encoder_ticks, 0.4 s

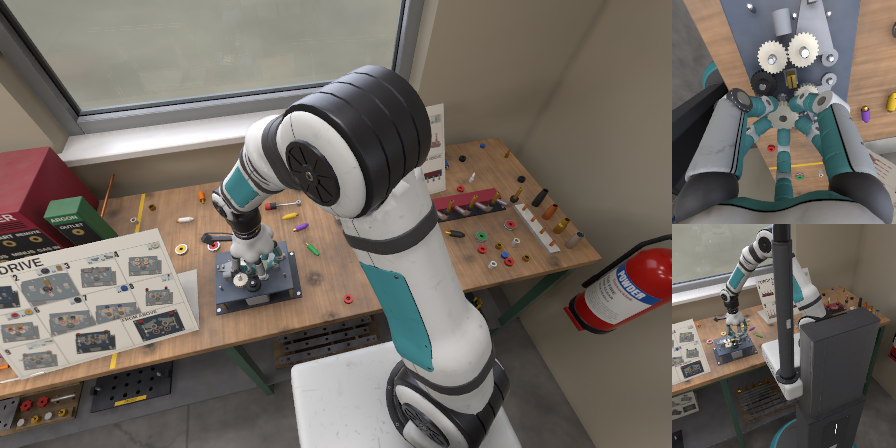R joints -33 26 115 0 40 99, 458 264 991, 0 0 -100, 42 -91 0, 30, tips 0 -25 146, 23 -8 146, 13 18 146, -14 18 146, -23 -8 146. Torso joints 763. Base. Camera 15 172 1701, 59 -14 -80, -23 -97 0
1667,2343,3352,2048,2498,3171,30,0,-25,146,23,-8,146,13,18,146,-14,18,146,-23,-8,146,763,0,0,2048

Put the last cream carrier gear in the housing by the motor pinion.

1670,2342,3354,2050,2496,3166,15,0,-13,140,6,-3,137,2,4,137,-4,3,137,-7,-2,137,763,0,0,2048
